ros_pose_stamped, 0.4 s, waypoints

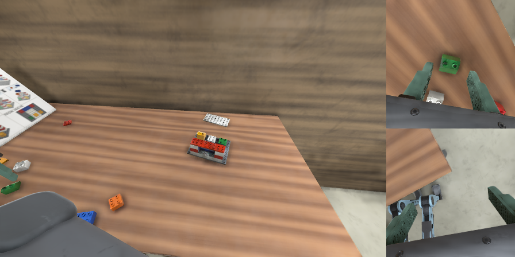R 362 -350 201, 1 0 -100, 0 -100 0, 110. L 195 663 51, 0 -1 -100, -81 58 0, 53. Base. Head 21 42. Camera 223 30 455, 69 27 -67, 36 -93 0
right_pose: {position: {x: 0.3620, y: -0.3497, z: 0.2008}, orientation: {x: 1.000, y: 0.000, z: 0.003, w: 0.002}}
right_gripper: {position: 0.1100}
left_pose: {position: {x: 0.1946, y: 0.6626, z: 0.0507}, orientation: {x: 0.458, y: -0.889, z: 0.003, w: 0.001}}
left_gripper: {position: 0.0531}
base: {forward: 0.0000, left: 0.0000, turn_left: 0.000}
head: {pan: 0.368, tilt: 0.733}

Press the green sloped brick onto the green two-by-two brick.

right_pose: {position: {x: 0.3620, y: -0.3498, z: 0.2007}, orientation: {x: 1.000, y: 0.000, z: 0.003, w: 0.002}}
left_pose: {position: {x: 0.1954, y: 0.6628, z: 0.0357}, orientation: {x: 0.454, y: -0.891, z: 0.003, w: 0.001}}
left_gripper: {position: 0.0441}
base: {forward: 0.0000, left: 0.0001, turn_left: 0.000}
